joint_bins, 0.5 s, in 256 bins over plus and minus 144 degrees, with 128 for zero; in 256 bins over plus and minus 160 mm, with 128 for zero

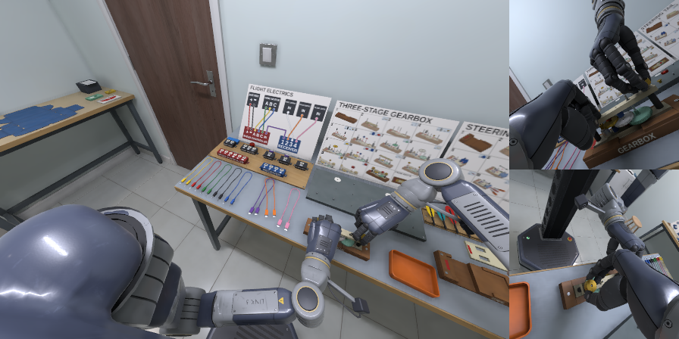R joints 40 76 -79 75 110 -103 -97, 437 -168 82, 0 0 -100, -72 70 0, 17, tips 14 29 125, 24 61 126, 6 62 125, -10 40 59, -21 40 53. L joints -66 3 2 100 -81 -64 75, 435 -66 72, 77 -2 -63, -63 1 -77, 0, tips 21 -44 80, 18 -47 124, 6 -43 74, -10 -40 66, -22 -38 60. Torso joints 508. Base. Camera 105 34 573, 64 31 -70, 43 -90 0

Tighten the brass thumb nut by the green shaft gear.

142 124 127 144 121 147 162 6 128 129 128 128 128 128 128 127 128 128 129 127 128 129 127 128 128 128 128 128 128 128 0 128 128 128 128 128 128 128 128 128 128 128 128 128 128 128 128 128 128 128
